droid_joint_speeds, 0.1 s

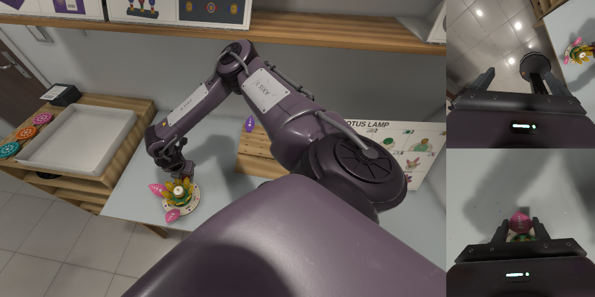R joints 91 28 -126 97 -62 -15 -147, 467 -186 65, 14 -19 -97, -81 -58 0, 50. L joints -19 137 34 113 -76 43 141, 428 279 422, 0 0 -100, 0 -100 0, 110. Torso joints 815. Base. Head -45 54. Camera 108 -51 716, 42 -42 -81, -71 -71 0

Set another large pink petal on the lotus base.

[-0.06, -0.05, -0.01, -0.09, 0.05, -0.01, -0.03, 0.63, 0.00, 0.00, 0.00, 0.00, 0.00, 0.00, 0.00, 0.00, 0.000, 0.000, 0.000, 0.00, 0.00, 0.00]
